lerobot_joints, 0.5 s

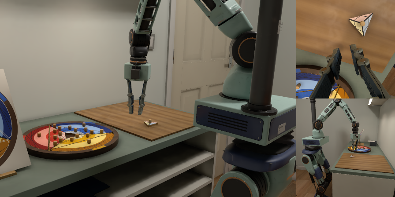R joints -34 37 -36 117 36 37 31, 462 36 84, 1 1 -100, -84 -55 -1, 24. Torso joints 398. Base. Camera -410 918 410, 66 -72 -22, -73 -68 4
{"j1.pos": -33.8, "j2.pos": 36.6, "j3.pos": -35.8, "j4.pos": 116.8, "j5.pos": 36.3, "j6.pos": 37.2, "j7.pos": 30.6, "grip.pos": 17, "t1.pos": 397.6, "forward.pos": 0.0, "left.pos": 0.0, "turn_left.pos": 0.0}

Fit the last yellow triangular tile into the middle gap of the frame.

{"j1.pos": -24.3, "j2.pos": 35.6, "j3.pos": -33.6, "j4.pos": 120.7, "j5.pos": 35.8, "j6.pos": 33.4, "j7.pos": 17.8, "grip.pos": 17, "t1.pos": 397.6, "forward.pos": 0.0, "left.pos": 0.2, "turn_left.pos": 0.0}
